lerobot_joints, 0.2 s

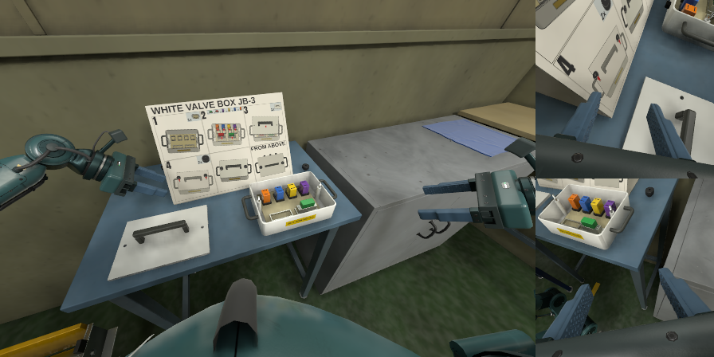R joints 82 119 -86 124 -49 51 -56, 330 -392 149, 55 53 -65, 70 -71 1, 79. L joints 59 63 -55 95 -72 66 -48, 512 245 100, 24 -65 -72, -94 -34 0, 56. Torso joints 410. Base. Head -7 41. Camera 113 -10 445, 75 -9 -66, -12 -99 0
{"right_j1.pos": 82.0, "right_j2.pos": 119.4, "right_j3.pos": -85.5, "right_j4.pos": 124.1, "right_j5.pos": -49.1, "right_j6.pos": 50.6, "right_j7.pos": -55.8, "right_grip.pos": 72, "left_j1.pos": 58.8, "left_j2.pos": 63.0, "left_j3.pos": -54.8, "left_j4.pos": 95.2, "left_j5.pos": -72.1, "left_j6.pos": 66.3, "left_j7.pos": -47.7, "left_grip.pos": 51, "t1.pos": 409.6, "forward.pos": 0.0, "left.pos": 0.0, "turn_left.pos": 0.0, "pan.pos": -6.9, "tilt.pos": 41.3}

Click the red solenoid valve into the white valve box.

{"right_j1.pos": 81.9, "right_j2.pos": 119.4, "right_j3.pos": -85.5, "right_j4.pos": 124.1, "right_j5.pos": -49.1, "right_j6.pos": 50.5, "right_j7.pos": -55.8, "right_grip.pos": 72, "left_j1.pos": 57.9, "left_j2.pos": 65.2, "left_j3.pos": -53.4, "left_j4.pos": 88.6, "left_j5.pos": -70.5, "left_j6.pos": 66.6, "left_j7.pos": -51.0, "left_grip.pos": 53, "t1.pos": 409.6, "forward.pos": 0.2, "left.pos": 0.0, "turn_left.pos": 0.0, "pan.pos": -7.1, "tilt.pos": 41.3}
